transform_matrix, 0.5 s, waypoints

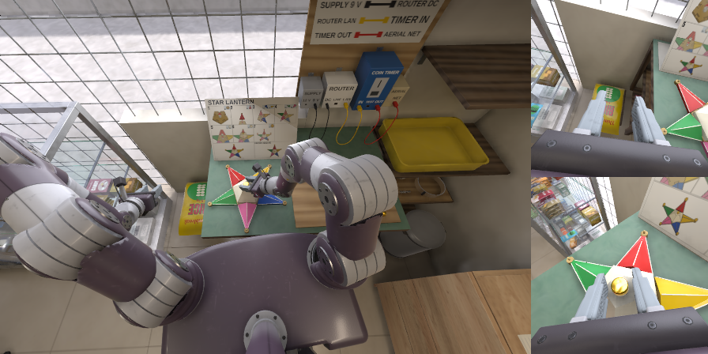R 444 4 95, 49 62 -61, 78 -62 0, 37. L 418 345 200, 78 -7 -62, -9 -100 0, 40. Base. Camera 8 -9 886, 50 -8 -86, -16 -99 0
right matrix: 0.375 0.785 0.493 0.444 0.480 -0.620 0.620 0.004 0.793 0.004 -0.610 0.095; gripper: 0.037
left matrix: 0.620 -0.091 0.779 0.418 -0.054 -0.996 -0.074 0.345 0.782 0.004 -0.623 0.200; gripper: 0.040
base: 0.000 0.000 0.000

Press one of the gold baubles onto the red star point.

right matrix: 0.413 0.732 0.542 0.455 0.451 -0.681 0.577 -0.029 0.791 0.006 -0.612 0.127; gripper: 0.042
left matrix: 0.621 -0.091 0.779 0.418 -0.055 -0.996 -0.073 0.345 0.782 0.003 -0.623 0.200
